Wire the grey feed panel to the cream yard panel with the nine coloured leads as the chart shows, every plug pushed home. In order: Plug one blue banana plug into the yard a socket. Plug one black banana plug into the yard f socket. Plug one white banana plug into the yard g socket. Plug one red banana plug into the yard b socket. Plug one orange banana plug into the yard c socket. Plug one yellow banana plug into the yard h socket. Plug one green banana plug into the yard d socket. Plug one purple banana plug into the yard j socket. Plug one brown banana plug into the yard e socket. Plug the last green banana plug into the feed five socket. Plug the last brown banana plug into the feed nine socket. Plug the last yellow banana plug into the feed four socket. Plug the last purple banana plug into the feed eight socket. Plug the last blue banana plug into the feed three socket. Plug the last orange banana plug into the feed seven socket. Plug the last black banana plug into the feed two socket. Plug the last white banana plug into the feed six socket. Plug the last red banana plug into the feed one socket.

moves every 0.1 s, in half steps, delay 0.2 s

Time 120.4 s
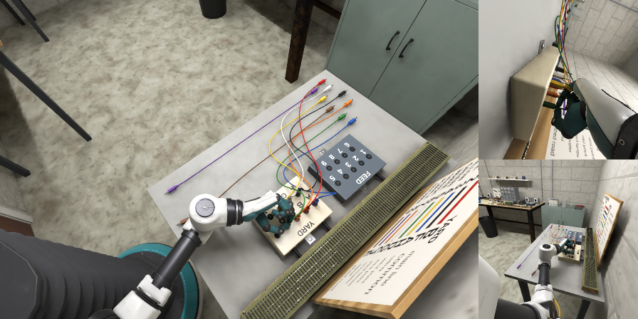C561 R524655286577533446560489579000t518536606i519558607m506544569r490541561l479539556e428637228

R436472529498478540500i499500500l500500501
R423480533498472551500r500500502
R421486534499470554500r500500502
R421492534499470554500
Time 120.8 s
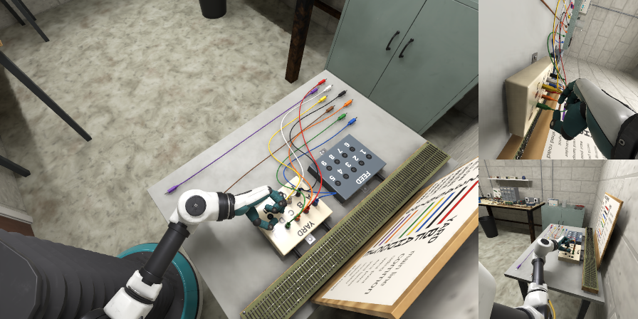C561 R515651291575548454552500585005t518532606i518563608m507543574r490541564l478539559e423638229

R422496536499470554500
R422500535496470555500
R421504534496470555500
R421506534498470556500
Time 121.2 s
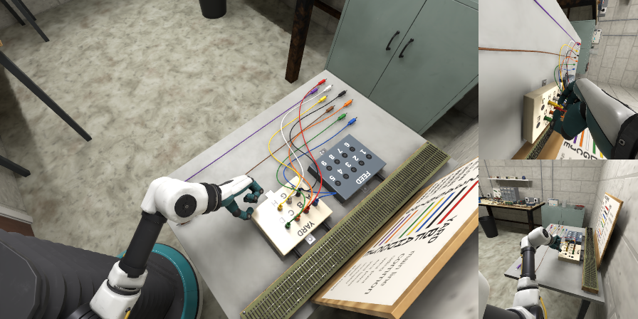C561 R499651298561572468530516594005t518532606i518562608m507543574r490541566l478539559e421638233

R421508534498470556500
R421508532498472556500
R421512532498472556500
R424514531498472556500
